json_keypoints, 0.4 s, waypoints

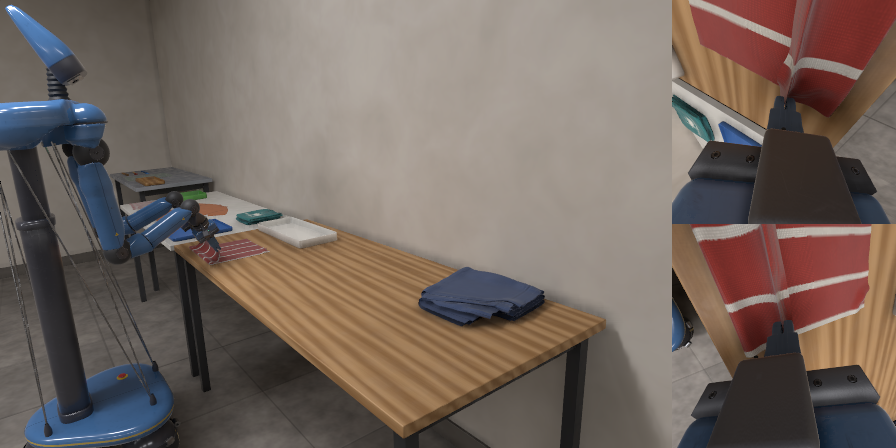R 508 -118 60, 45 16 -88, 89 -3 45, 2. L 515 126 62, 46 15 -88, -89 3 -46, 2. Base. Camera -124 -2041 628, 53 81 -24, 83 -56 -5
{"right": {"points": [453.5, -137.2, 165.0, 497.8, -117.9, 54.6, 517.4, -118.6, 64.5]}, "left": {"points": [459.8, 108.1, 166.9, 505.0, 126.6, 56.7, 524.6, 126.0, 66.9]}, "base": [0.0, 0.0, 0.000]}

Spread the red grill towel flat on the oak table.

{"right": {"points": [478.7, -136.5, 154.7, 515.5, -117.4, 41.7, 534.0, -118.0, 49.4]}, "left": {"points": [487.4, 106.9, 154.9, 524.4, 126.1, 42.0, 542.9, 125.5, 49.7]}, "base": [-0.2, 0.0, 0.000]}
